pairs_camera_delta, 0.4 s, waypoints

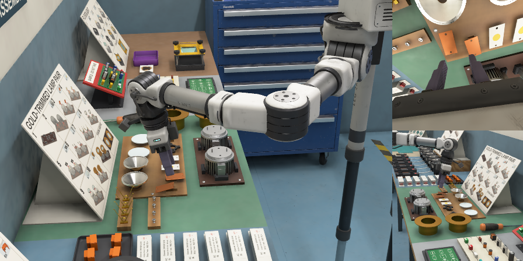R -68 91 1362, 24 87 43, -1 -45 90, 44. Base. Camera 741, -2 -90 -43

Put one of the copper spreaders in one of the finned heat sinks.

position x=-24 y=+29 z=-3 rotation rx=-0.5 ry=+2.6 rz=-2.7 grip=-2 | base forward=+0 left=+0 turn_left=+0.0
